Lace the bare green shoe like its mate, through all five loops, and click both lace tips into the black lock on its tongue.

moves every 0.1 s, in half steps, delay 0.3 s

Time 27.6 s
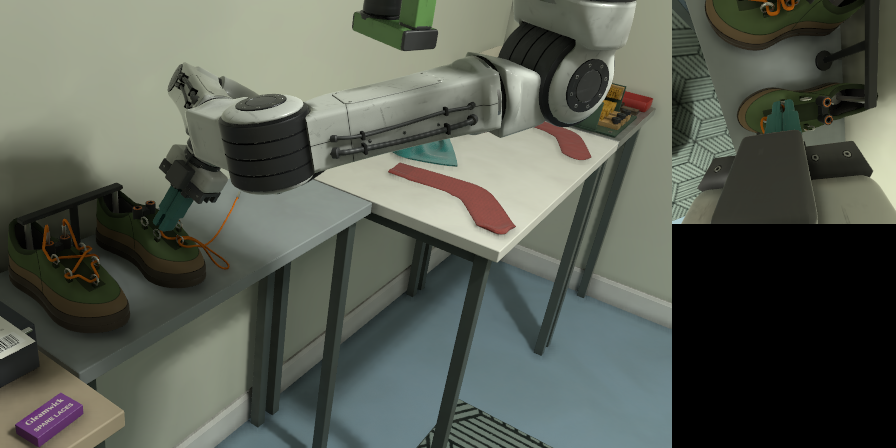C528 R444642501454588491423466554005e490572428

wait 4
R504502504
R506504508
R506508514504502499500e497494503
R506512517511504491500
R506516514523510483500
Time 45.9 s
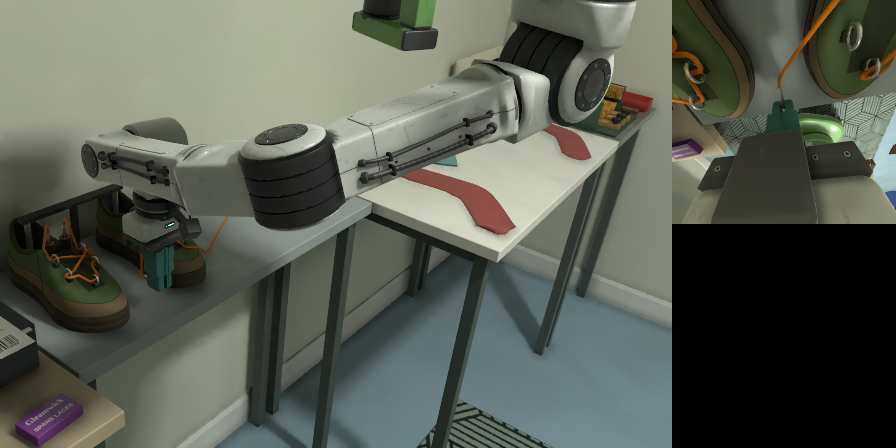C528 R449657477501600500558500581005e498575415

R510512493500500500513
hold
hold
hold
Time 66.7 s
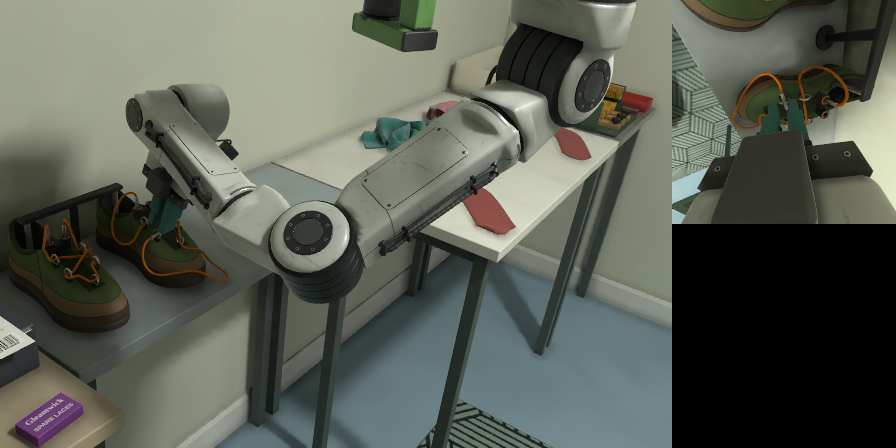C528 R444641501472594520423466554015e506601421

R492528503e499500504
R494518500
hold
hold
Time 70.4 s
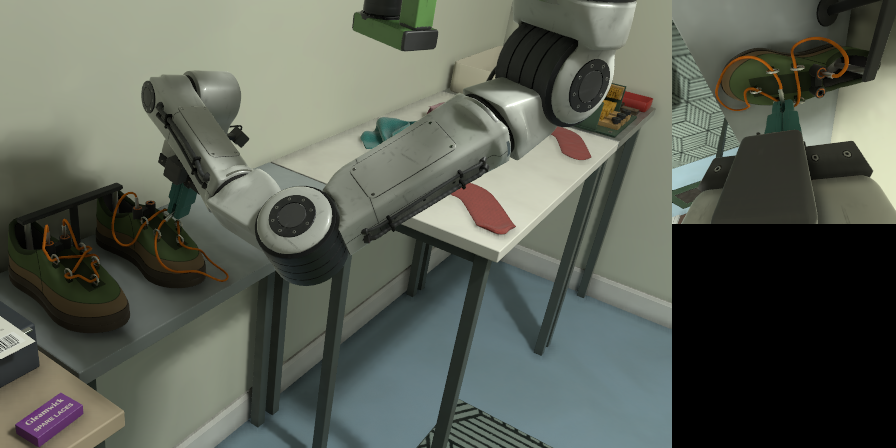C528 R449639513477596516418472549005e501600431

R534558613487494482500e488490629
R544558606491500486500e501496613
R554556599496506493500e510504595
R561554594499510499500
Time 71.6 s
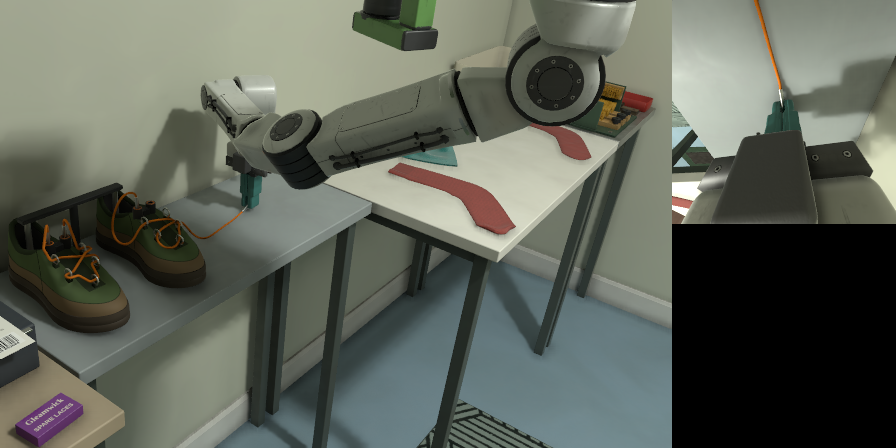C528 R475664570500600500412500548005e500599491

R501504501
hold
hold
hold
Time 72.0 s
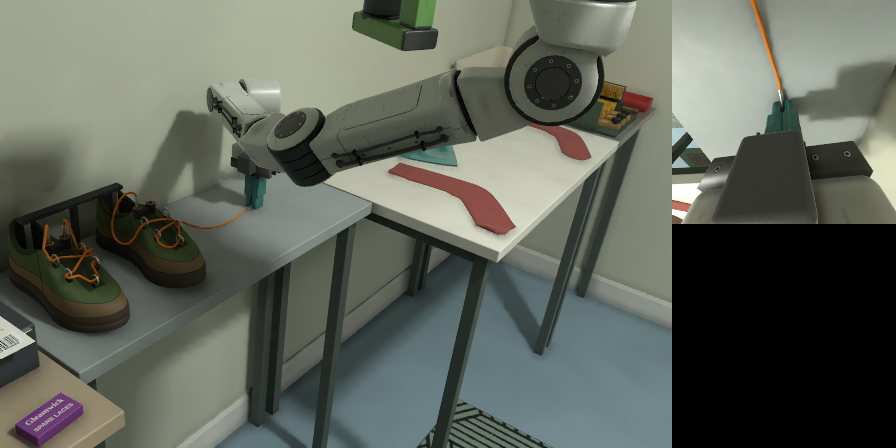C528 R476665572500600500413500549005e501599494

R499500496
R494500489
R487500479e487494479
R483500469
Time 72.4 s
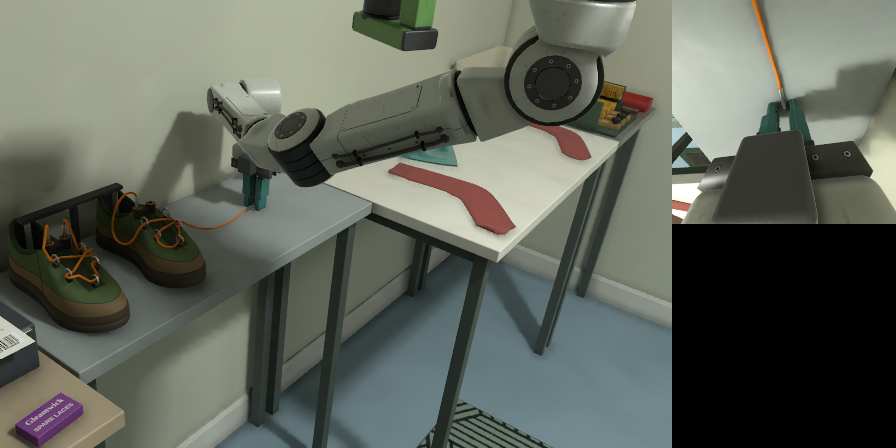C528 R476665573500600500413500549018e501599494

R481498468
R486498472
R491500483
hold
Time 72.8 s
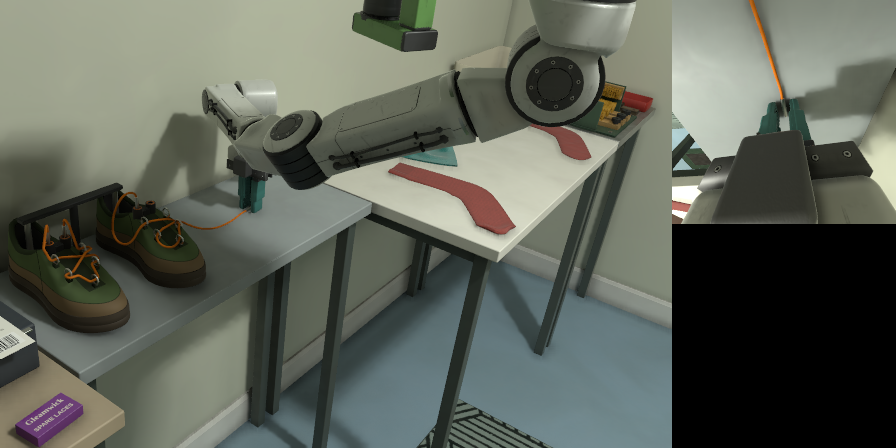C528 R474665569500600500413500549018e499599490

hold
hold
hold
hold
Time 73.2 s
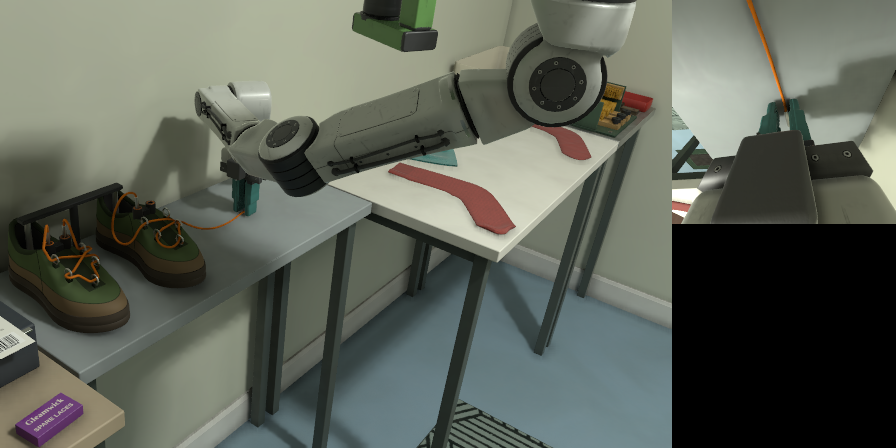C528 R472665565500600500413500549018e498599486

hold
hold
hold
hold
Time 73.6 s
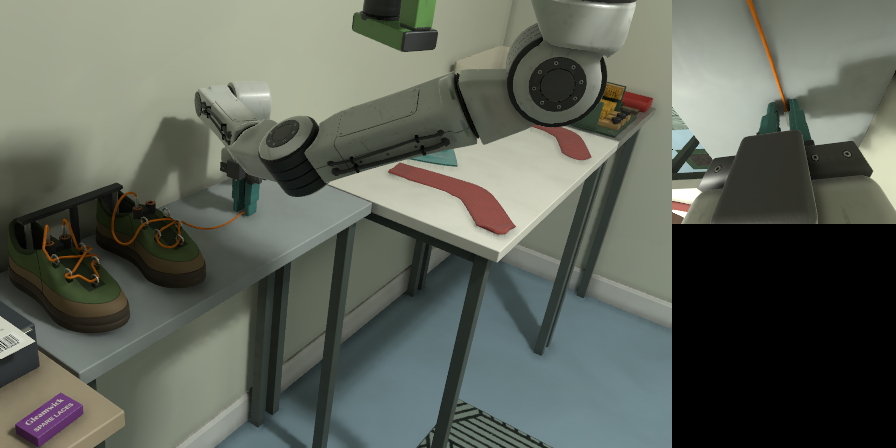C528 R472665565500600500413500549018e498599486

hold
hold
hold
hold
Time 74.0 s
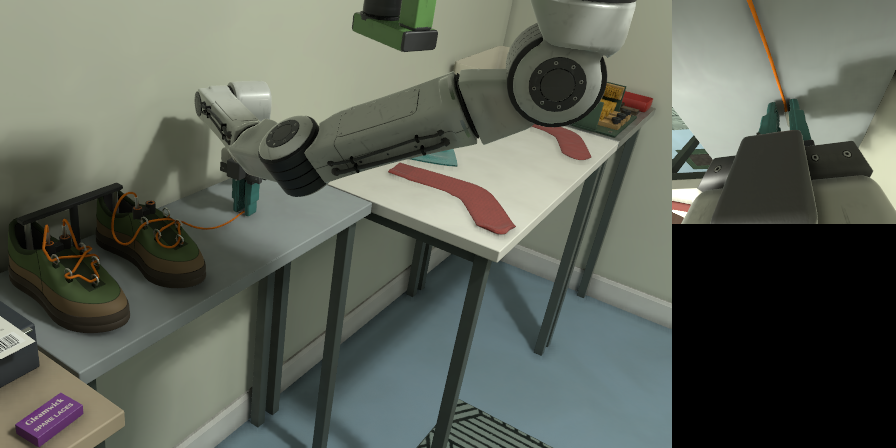C528 R472665565500600500413500549018e498599486

hold
hold
hold
hold
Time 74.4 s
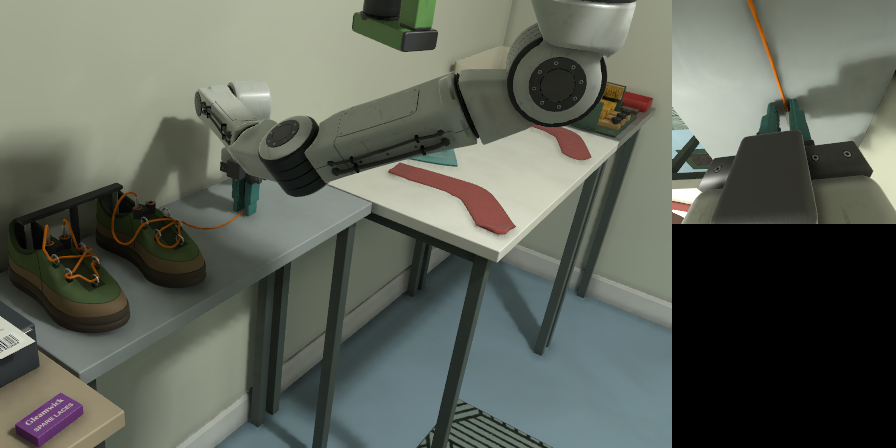C528 R472665565500600500413500549018e498599486

hold
hold
hold
hold
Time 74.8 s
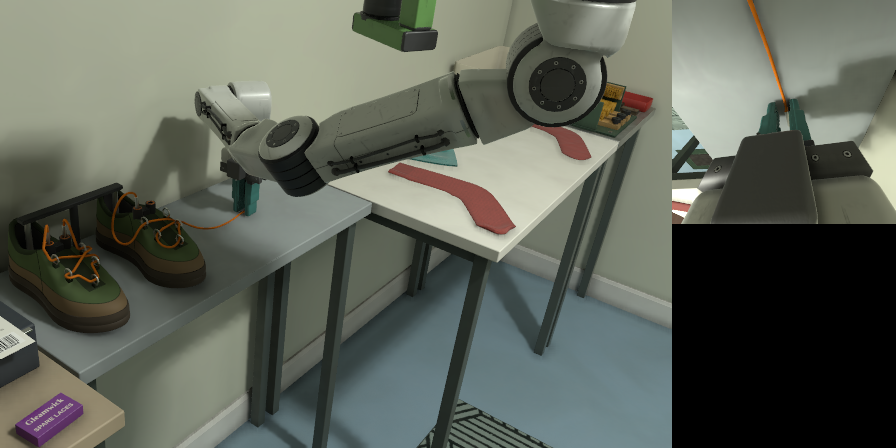C528 R472665565500600500413500549018e498599486

hold
hold
hold
hold
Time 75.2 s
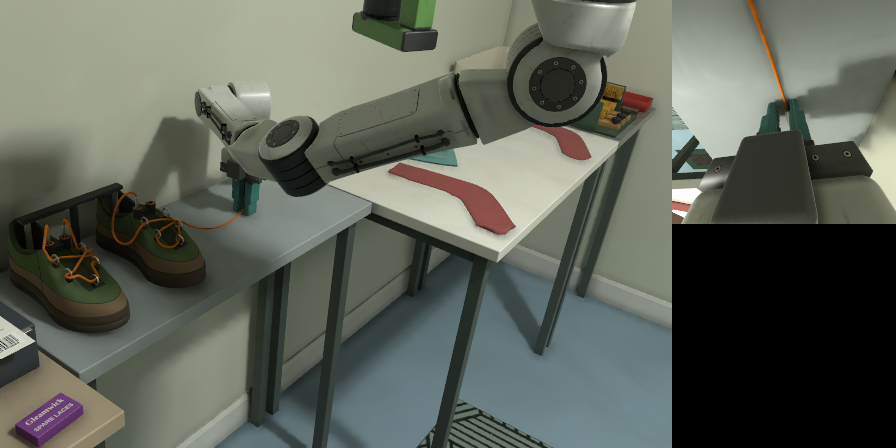C528 R472665565500600500413500549018e498599486

hold
hold
hold
hold
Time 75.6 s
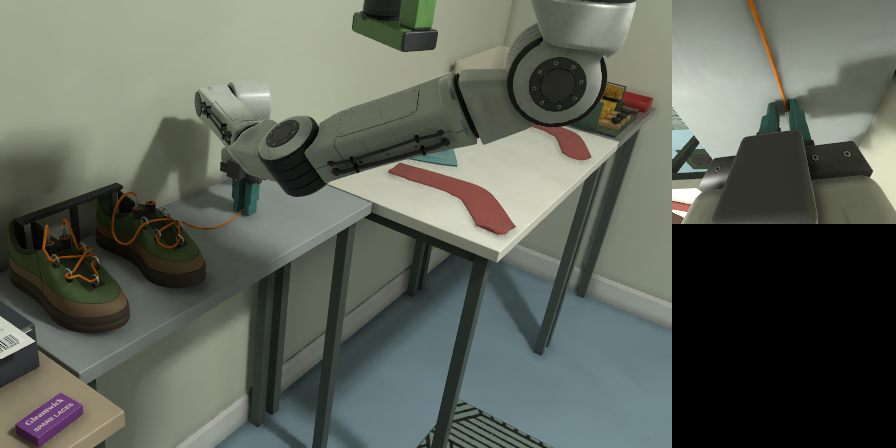C528 R472665565500600500413500549018e498599486

hold
hold
hold
hold
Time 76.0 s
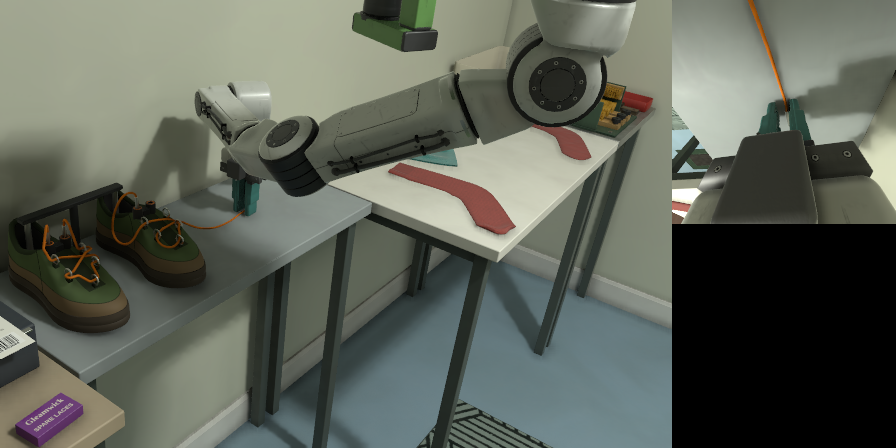C528 R472665565500600500413500549018e498599486

hold
hold
hold
hold
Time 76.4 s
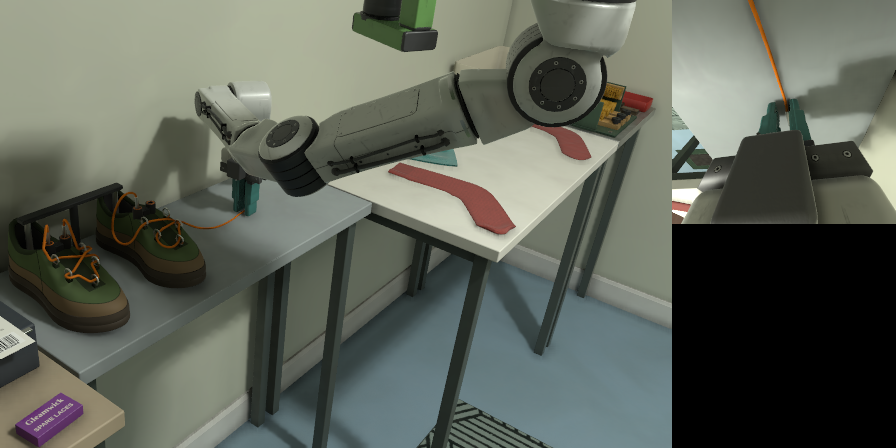C528 R472665565500600500413500549018e498599486

hold
hold
hold
hold
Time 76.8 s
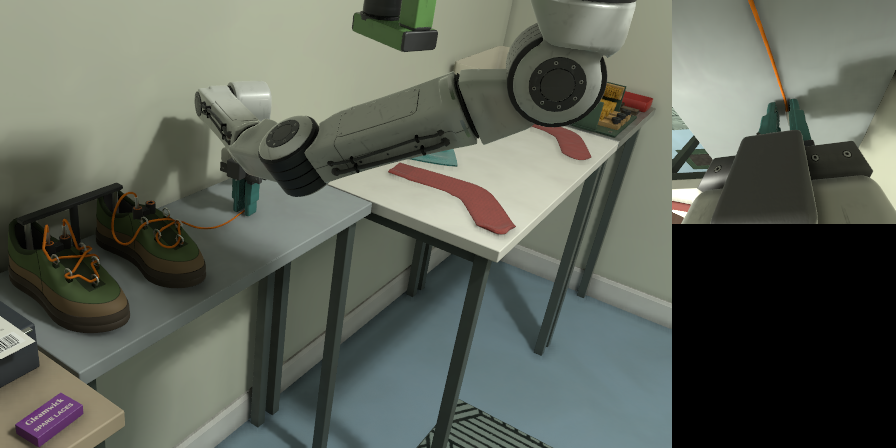C528 R472665565500600500413500549018e498599486

hold
hold
hold
hold
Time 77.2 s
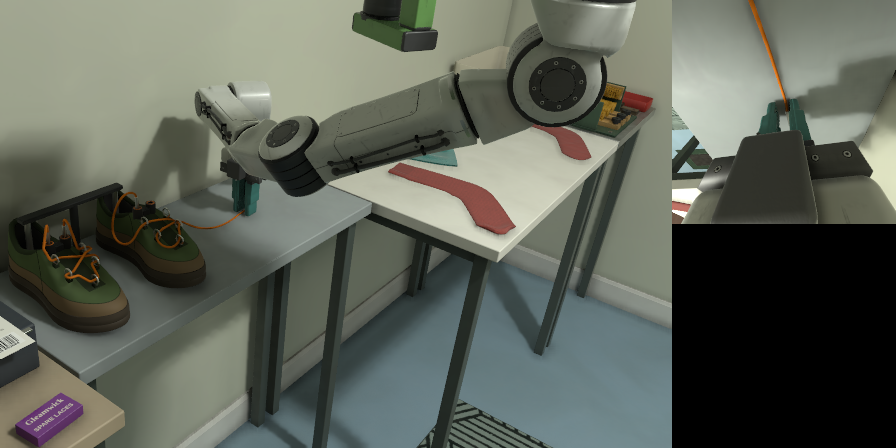C528 R472665565500600500413500549018e498599486

hold
hold
hold
hold
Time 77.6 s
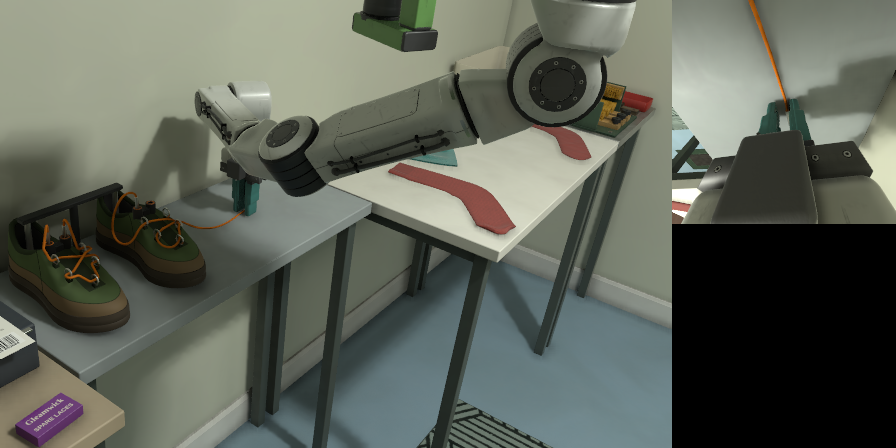C528 R472665565500600500413500549018e498599486

hold
hold
hold
hold
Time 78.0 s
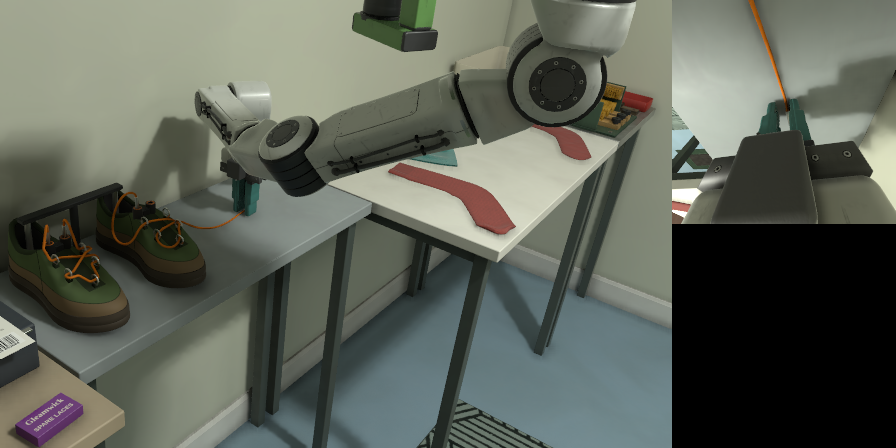C528 R472665565500600500413500549018e498599486

hold
hold
hold
hold
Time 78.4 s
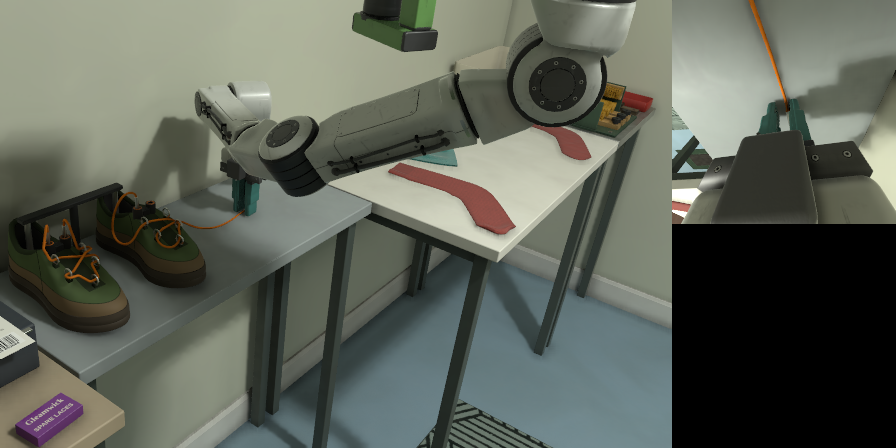C528 R472665565500600500413500549018e498599486

hold
hold
hold
hold
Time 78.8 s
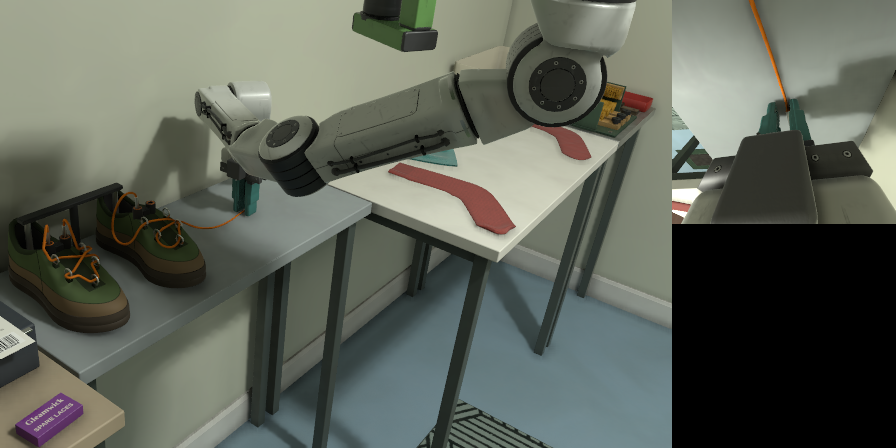C528 R472665565500600500413500549018e498599486

hold
hold
hold
hold
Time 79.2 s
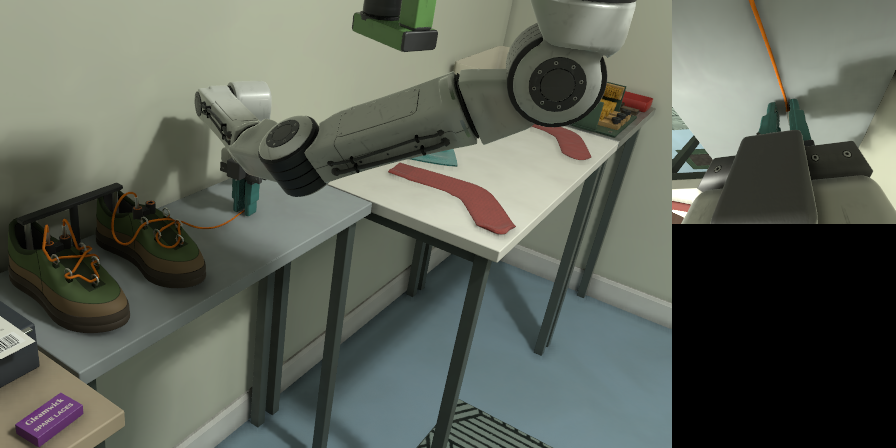C528 R472665565500600500413500549018e498599486

hold
hold
hold
hold
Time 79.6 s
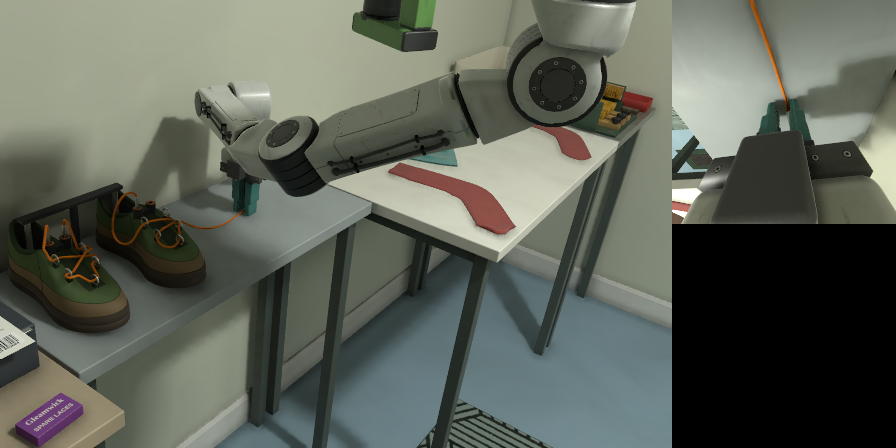C528 R472665565500600500413500549018e498599486

R499504499
R497506500500498500500
R497506500
R499506499500498500482
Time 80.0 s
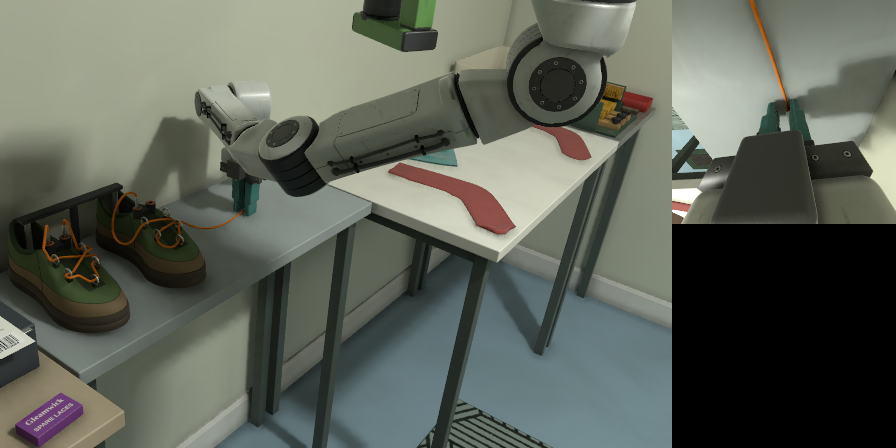C528 R472665565500600500413500549018e498599486

R499504499500498500500
hold
hold
hold
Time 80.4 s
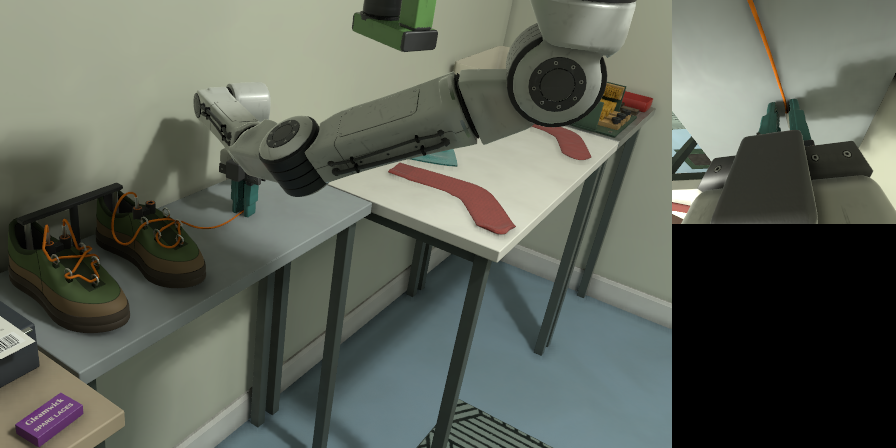C528 R471665565500600500412500548018e498600486

hold
hold
hold
R500500500
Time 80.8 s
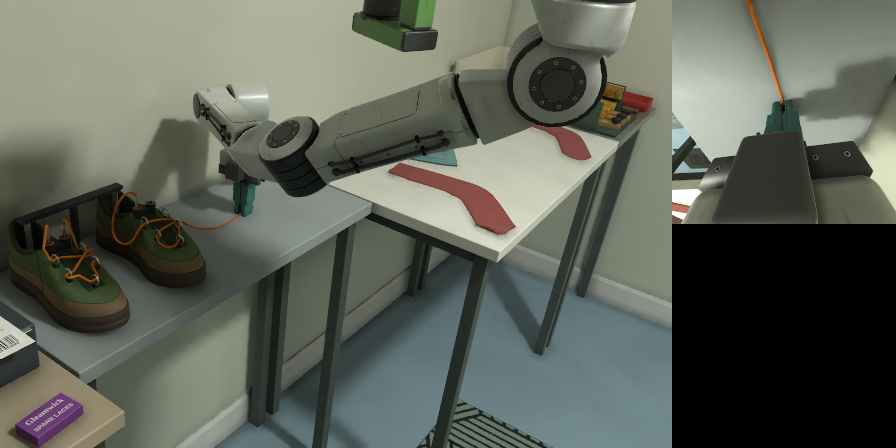C528 R471666564500600500412500547005e498600487

R500492500
R500482497501506501500
R499470490500524503500
R497462483501544504500
R494462475503566506500e479480456
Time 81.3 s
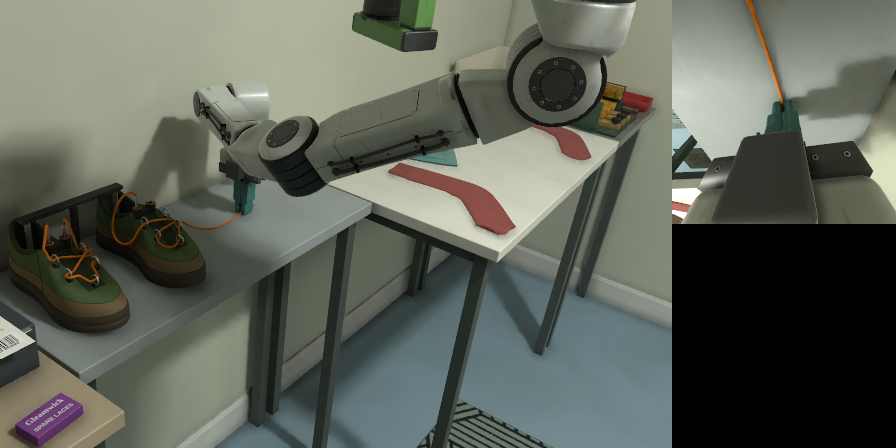C528 R471664564500600500412500548005e498599486

R494468466503582508500e477478446
R494472463500590511500e480478446
R493474465500590511500e481478448
R493474465497590511500e483476449
